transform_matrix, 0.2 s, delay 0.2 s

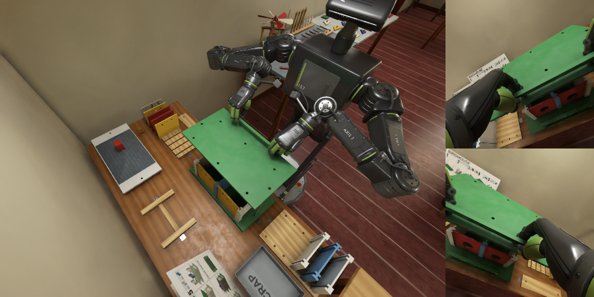R 418 -106 325, 17 19 -97, 98 -2 17, 0, tips 16 45 123, 22 57 125, 7 50 123, -10 43 56, -22 42 51. L 419 82 326, 18 -17 -97, -98 0 -18, 0, tips 15 -42 123, 23 -55 125, 6 -49 123, -10 -43 56, -22 -42 51. Base. Camera 860 268 939, -40 -42 -82, -76 65 4
right matrix: -0.015 0.985 0.174 0.418 0.982 -0.018 0.186 -0.106 0.186 0.173 -0.967 0.325; gripper: 0.000; thumb: 0.016 0.045 0.123; index: 0.022 0.057 0.125; middle: 0.007 0.050 0.123; ring: -0.010 0.043 0.056; little: -0.022 0.042 0.051
left matrix: -0.027 -0.984 0.175 0.419 -0.985 -0.004 -0.174 0.082 0.172 -0.177 -0.969 0.326; gripper: 0.000; thumb: 0.015 -0.042 0.123; index: 0.023 -0.055 0.125; middle: 0.006 -0.049 0.123; ring: -0.010 -0.043 0.056; little: -0.022 -0.042 0.051
base: 0.000 0.000 0.000

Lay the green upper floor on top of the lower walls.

right matrix: -0.017 0.983 0.182 0.418 0.982 -0.017 0.186 -0.106 0.186 0.182 -0.966 0.313; gripper: 0.001; thumb: 0.011 0.062 0.115; index: 0.020 0.039 0.117; middle: 0.004 0.037 0.115
left matrix: -0.032 -0.984 0.176 0.419 -0.984 0.000 -0.179 0.082 0.176 -0.179 -0.968 0.314; thumb: 0.011 -0.061 0.114; index: 0.020 -0.037 0.117; middle: 0.006 -0.047 0.123; ring: -0.011 -0.043 0.055
